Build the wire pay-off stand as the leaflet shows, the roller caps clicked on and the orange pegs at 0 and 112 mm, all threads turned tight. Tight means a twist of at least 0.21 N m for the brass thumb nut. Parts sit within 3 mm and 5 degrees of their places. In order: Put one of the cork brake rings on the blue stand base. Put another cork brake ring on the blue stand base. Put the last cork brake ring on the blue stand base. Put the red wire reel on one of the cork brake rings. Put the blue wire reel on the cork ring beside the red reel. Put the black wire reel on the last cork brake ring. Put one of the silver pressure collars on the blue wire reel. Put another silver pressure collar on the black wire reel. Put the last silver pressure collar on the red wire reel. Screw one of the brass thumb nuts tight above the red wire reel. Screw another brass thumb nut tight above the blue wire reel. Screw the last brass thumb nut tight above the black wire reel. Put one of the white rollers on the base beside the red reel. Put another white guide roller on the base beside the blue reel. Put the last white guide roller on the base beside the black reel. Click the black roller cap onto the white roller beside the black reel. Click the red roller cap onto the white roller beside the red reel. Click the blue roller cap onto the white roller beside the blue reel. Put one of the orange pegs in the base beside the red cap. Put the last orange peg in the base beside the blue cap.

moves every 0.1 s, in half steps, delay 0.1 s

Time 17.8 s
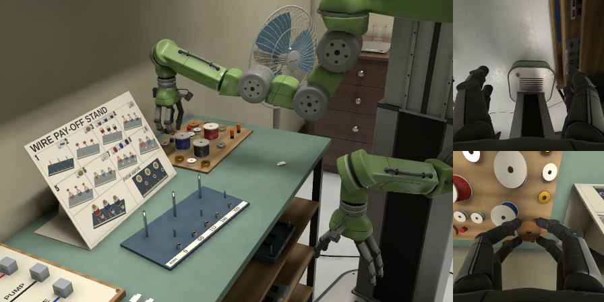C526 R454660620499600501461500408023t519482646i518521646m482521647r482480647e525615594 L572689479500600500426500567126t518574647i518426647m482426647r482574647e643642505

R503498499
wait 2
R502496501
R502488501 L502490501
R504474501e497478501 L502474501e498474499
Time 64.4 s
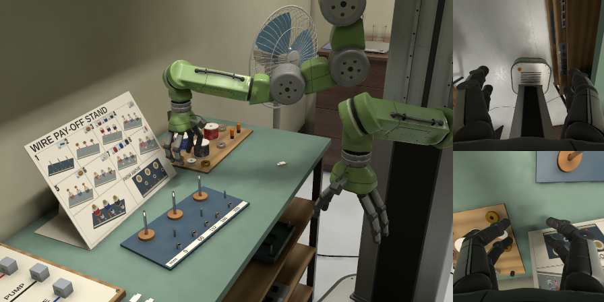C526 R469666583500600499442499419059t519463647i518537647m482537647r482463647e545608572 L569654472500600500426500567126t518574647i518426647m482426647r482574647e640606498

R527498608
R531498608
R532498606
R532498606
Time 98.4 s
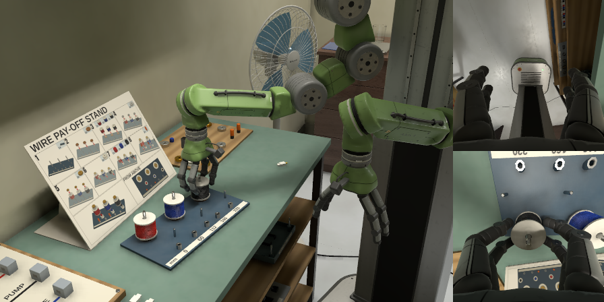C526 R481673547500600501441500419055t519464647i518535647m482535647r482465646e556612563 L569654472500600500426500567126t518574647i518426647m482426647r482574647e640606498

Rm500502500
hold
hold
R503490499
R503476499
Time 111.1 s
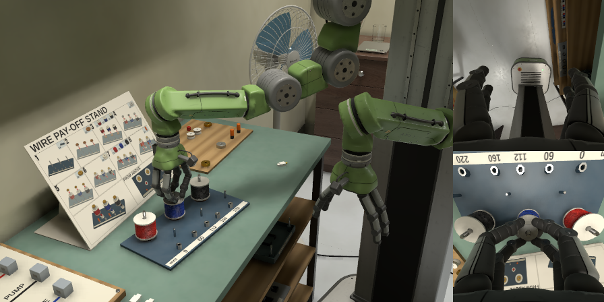C526 R465667525500600500441500419011t519487646i518514646m482511646r482488646e537605552 L569654472500600500426500567126t518574647i518426647m482426647r482574647e640606498

Rt500498500i500502500m500502500r500498500
Rt500498500i500502500m500503500r500498500
Rt500494500i500506500m500508500r500493500
Rt499492501i500508500m500510500r500491500
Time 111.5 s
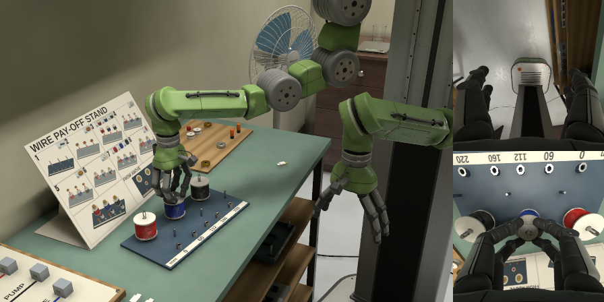C526 R465666525500600500441500419016t519484646i518516646m482514646r482485646e537605552 L569654472500600500426500567126t518574647i518426647m482426647r482574647e640606498

Rt499493501i500508500m500509500r500492500
Rt499498500i500503500m500504500r500496500
R503496499r500499500
R503488499t500501500m500499500
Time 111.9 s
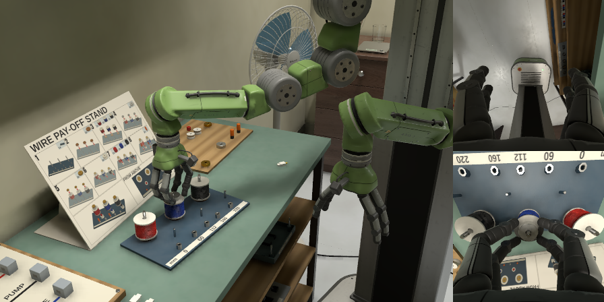C526 R465666525500600500441500419030t518477647i518523646m482523646r482477646e537605552 L569654472500600500426500567126t518574647i518426647m482426647r482574647e640606498

R501476503
R504458512
R511448525
R518464553
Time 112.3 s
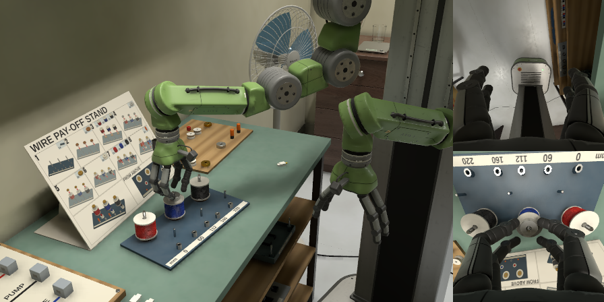C526 R465660526500600500441500419028t518478646i518522646m482522646r482477646e538602554 L569654472500600500426500567126t518574647i518426647m482426647r482574647e640606498

R526490580500500500500
R530508599
R532516606
R533518608e540528537 Le498498499
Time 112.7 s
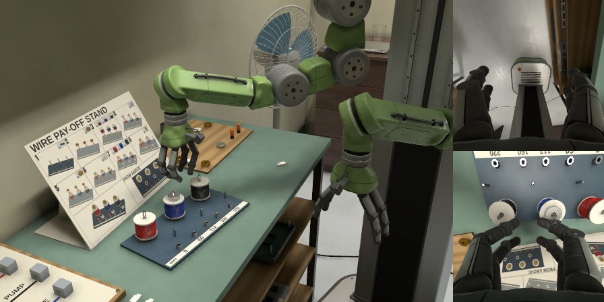C526 R469658541500600500441499419028t518478646i518522646m482522646r482477646e544604560 L569654472500600500426500567126t518574647i518426647m482426647r482574647e640606498

R534518606
R532520606
R532518606
R533518608
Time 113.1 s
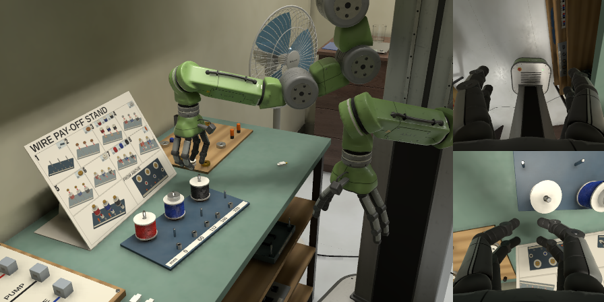C526 R476662564500600499441499419028t518478646i518522646m482522646r482477646e553609567 L569654472500600500426500567126t518574647i518426647m482426647r482574647e640606498

R533518608
R533518608
R532518606
R532520606
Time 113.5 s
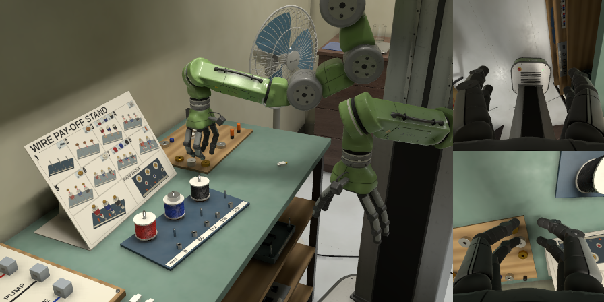C526 R483667591500600499441499419028t518478646i518522646m482522646r482477646e558613573 L569654472500600500426500567126t518574647i518426647m482426647r482574647e640606498

R531518608502500501500
R533518608
R532516606
R530514599
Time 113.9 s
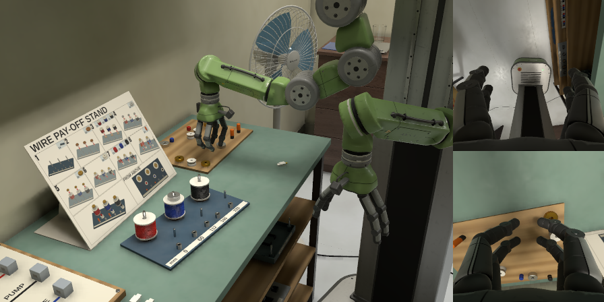C526 R489671611500600499442499419028t518478646i518522646m482522646r482477646e558615578 L569654472500600500426500567126t518574647i518426647m482426647r482574647e640606498

R526514587
R519510563
R512504540
R507500517
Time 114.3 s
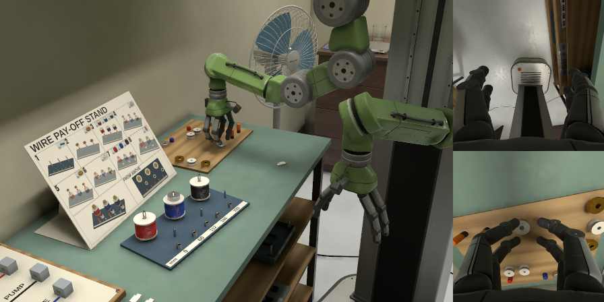C526 R495674630500600499442499419028t518478646i518522646m482522646r482477646e556615584 L569654472500600500426500567126t518574647i518426647m482426647r482574647e640606498

R503498505
hold
hold
hold
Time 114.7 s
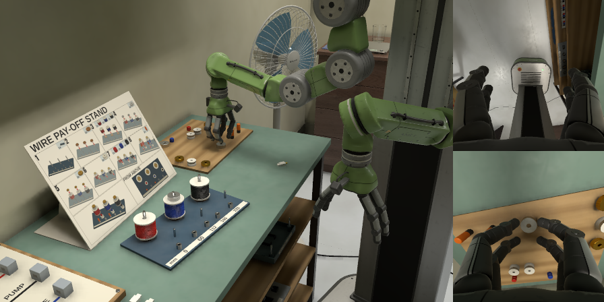C526 R495674632500600500442500419028t518478646i518522646m482522646r482477646e556616585 L569654472500600500426500567126t518574647i518426647m482426647r482574647e640606498

hold
R503516499
R503532499
R503532499
R503522499
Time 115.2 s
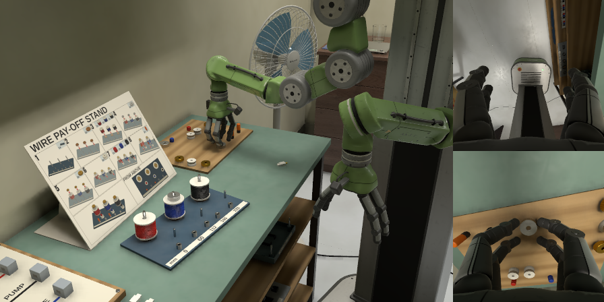C526 R495678632500600500441500419028t518478646i518522646m482522646r482477646e556617585 L569654472500600500426500567126t518574647i518426647m482426647r482574647e640606498

R503510499
hold
hold
hold
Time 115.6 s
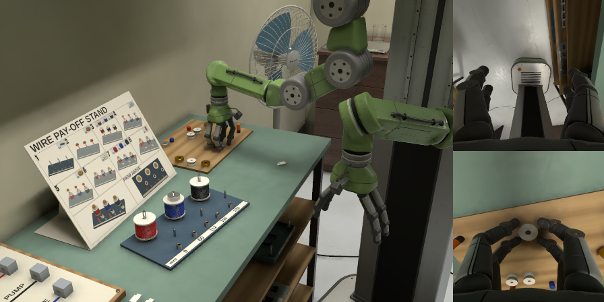C526 R495681631500600500441500419028t518478646i518522646m482522646r482478646e556618584 L569654472500600500426500567126t518574647i518426647m482426647r482574647e640606498

hold
R500500500
hold
Ri500499500r500501500
hold
Ri500499501r500501501
R503500499t500502500i500498500m500498500r500502500
Rt500505500i500495500m500496500r500505500
Ri500495500
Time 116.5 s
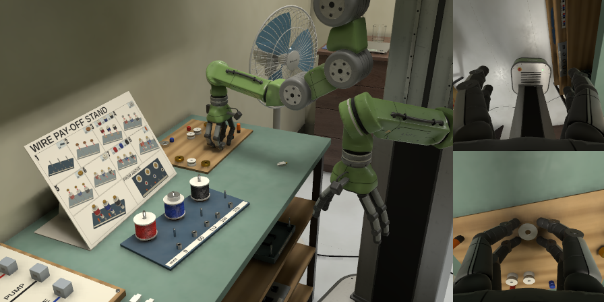C526 R495681631500600500441500419024t518480646i518521647m482520646r482479647e556618584 L569654472500600500426500567126t518574647i518426647m482426647r482574647e640606498

Rt500505500i500495500m500496500r500505500
Rt500505500i500495500m500496500r500504500
Rt500505500i500495500m500496500r500504500
Rt500505500i500495500m500496500r500505500
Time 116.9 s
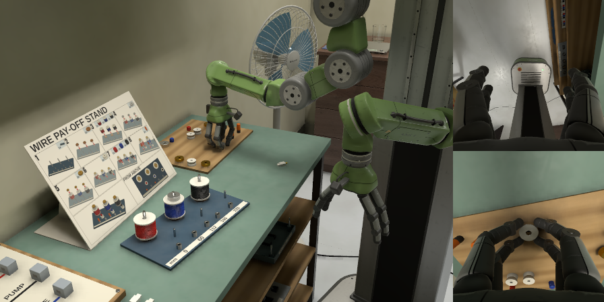C526 R495681631500600500441500419014t518486647i518516647m482516646r482484646e556618584 L569654472500600500426500567126t518574647i518426647m482426647r482574647e640606498

Rt500499500i500499500m500501500r500502500
Rt500503498i500495498m500495498r500505498
Rt500506497i500490496m500490496r500509496
R501500498m500489496
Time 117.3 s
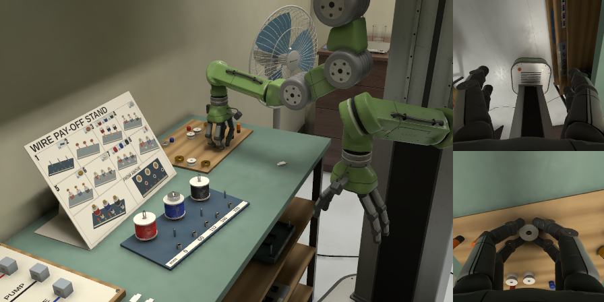C526 R495681631500600500441500419011t518487646i518514646m482515646r482486646e556618584 L569654472500600500426500567126t518574647i518426647m482426647r482574647e640606498

R501492492m500491497
R499484478t500505498r500508497
R495478452
R489474425
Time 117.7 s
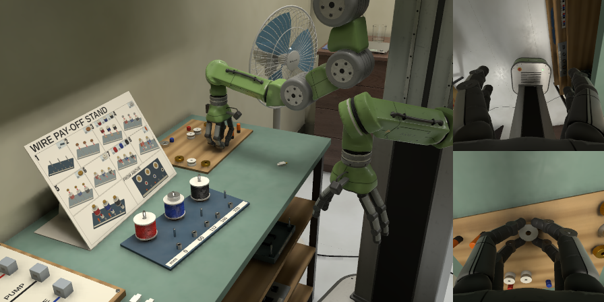C526 R494679626500600500441500419007t519489646i518512646m482513645r482487646e558617582 L569654472500600500426500567126t518574647i518426647m482426647r482574647e640606498

R487470407t499505498m500494498e517500468 Le500498500
R485468400 Le498504499
R484468397
R484468397
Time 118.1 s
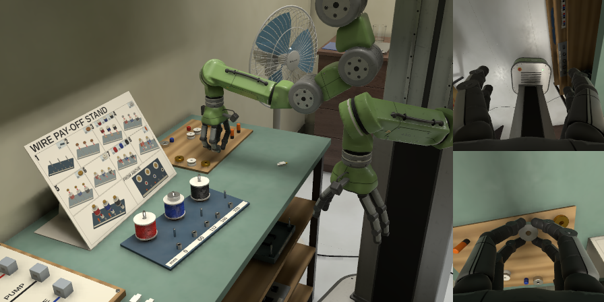C526 R491673608500600501441501419007t519489646i518512646m482513645r482487646e561617576 L569654472500600500426500567126t518574647i518426647m482426647r482574647e640606498

R484468397
R484468397
R486468396
R485466396
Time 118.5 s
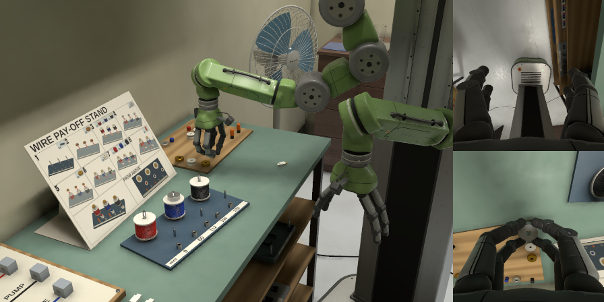C526 R487666586500600501441501419007t519489646i518512646m482513646r482487646e563614571 L569654472500600500426500567126t518574647i518426647m482426647r482574647e640606498

R485466396
R484468397
R485470400
R486470404
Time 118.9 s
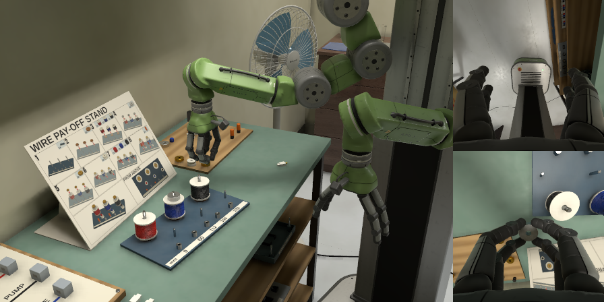C526 R483659561500600501441501419007t519489646i518512646m482513646r482487646e559608567 L569654472500600500426500567126t518574647i518426647m482426647r482574647e640606498

R487476420
R491486438
R497502465
R501514485
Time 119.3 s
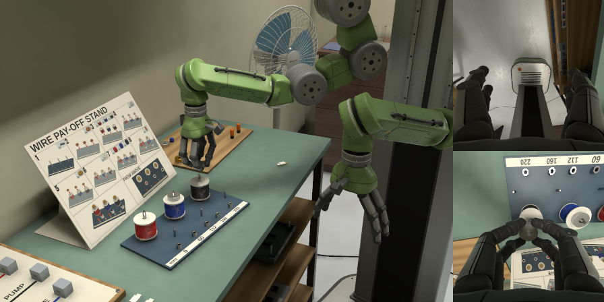C526 R481656548500600501441500419007t519489646i518512646m482513646r482487646e556606564 L569654472500600500426500567126t518574647i518426647m482426647r482574647e640606498

R501512496
hold
hold
hold
hold
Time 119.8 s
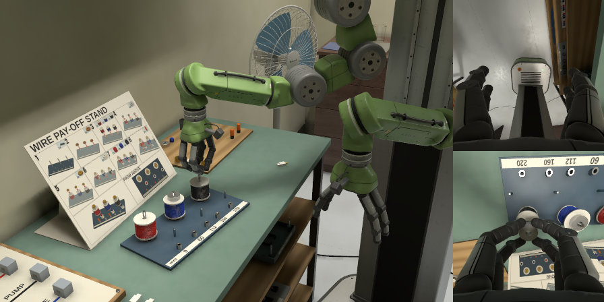C526 R481658547500600500441500419007t519489646i518512646m482513646r482487646e556606563 L569654472500600500426500567126t518574647i518426647m482426647r482574647e640606498

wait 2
R503504503
R503508503
R504510501
R502510501
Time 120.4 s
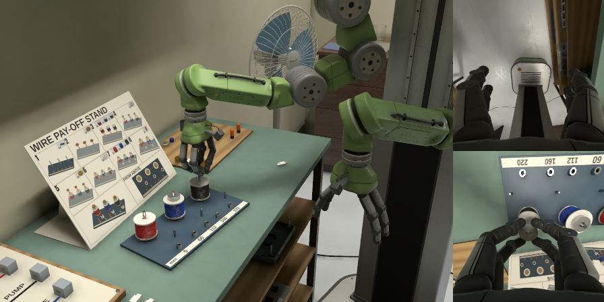C526 R481660547500600500441500419007t519489646i518512646m482513646r482487646e556607563 L569654472500600500426500567126t518574647i518426647m482426647r482574647e640606498

R502512501
R502512501
R502516501
R502518501
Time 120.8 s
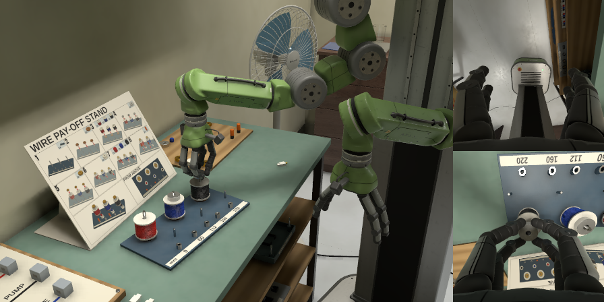C526 R481663547500600500441500419007t519489646i518512646m482513646r482487646e556608563 L569654472500600500426500567126t518574647i518426647m482426647r482574647e640606498

R504518501
R502514501
R502508501
Ri501493497m501493497r501507497
